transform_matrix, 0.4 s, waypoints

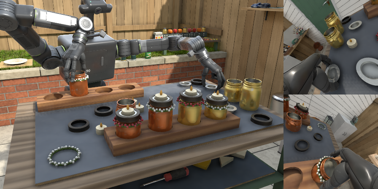R 364 -193 989, 1 -1 -100, 59 -81 2, 96, tips 15 -11 123, 23 103 125, 7 105 125, -10 41 65, -22 40 58. L 605 410 888, 1 1 -100, -94 -33 -1, 59, tips 15 -11 124, 24 -84 125, 6 -85 125, -10 -40 64, -21 -39 57. Base. Camera 1336 -567 1290, -75 55 -36, 59 81 0
right matrix: 0.810 0.587 0.011 0.364 0.587 -0.809 -0.011 -0.193 0.002 0.015 -1.000 0.989; gripper: 0.096; thumb: 0.015 -0.011 0.123; index: 0.023 0.103 0.125; middle: 0.007 0.105 0.125; ring: -0.010 0.041 0.065; little: -0.022 0.040 0.058
left matrix: 0.329 -0.944 0.013 0.605 -0.944 -0.329 0.005 0.410 -0.001 -0.014 -1.000 0.888; gripper: 0.059; thumb: 0.015 -0.011 0.124; index: 0.024 -0.084 0.125; middle: 0.006 -0.085 0.125; ring: -0.010 -0.040 0.064; little: -0.021 -0.039 0.057
base: 0.000 0.000 0.000

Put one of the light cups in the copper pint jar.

right matrix: 0.810 0.587 0.011 0.365 0.587 -0.809 -0.011 -0.194 0.002 0.016 -1.000 0.987; thumb: 0.015 -0.012 0.123; index: 0.023 0.105 0.125; middle: 0.006 0.105 0.125; ring: -0.010 0.040 0.066; little: -0.021 0.039 0.059
left matrix: 0.315 -0.949 0.012 0.595 -0.949 -0.314 0.008 0.382 -0.004 -0.014 -1.000 0.916; gripper: 0.044; thumb: 0.016 -0.016 0.124; index: 0.024 -0.082 0.126; middle: 0.006 -0.080 0.124; ring: -0.010 -0.041 0.062; little: -0.021 -0.040 0.055
base: -0.001 0.000 -0.001
